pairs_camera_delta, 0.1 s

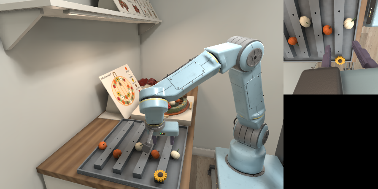R 54 170 655, 10 77 62, 99 0 -16, 50. Base. Camera 1363, -4 -94 -34

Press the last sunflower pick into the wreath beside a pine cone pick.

position x=-11 y=+27 z=-44 rotation rx=-1.7 ry=+1.2 rz=+1.3 | base forward=+0 left=+0 turn_left=+0.0
